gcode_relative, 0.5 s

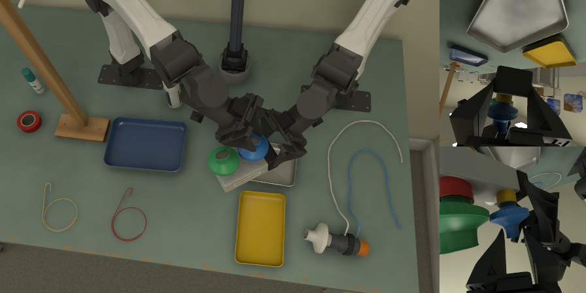R 327 80 209, 18 83 -53, -97 23 3, 37. L 310 120 125, 47 -64 -61, 81 58 3, 64. Camera 705 73 982, -42 -8 -91, -14 99 -2

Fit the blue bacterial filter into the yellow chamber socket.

T1 G91 G1 X-0.8 Y-8.0 Z4.7 A-0.2 B0.2 C-0.1 S49.7
T2 G91 G1 X0.0 Y0.0 Z0.0 A0.0 B0.0 C0.0 S53.6
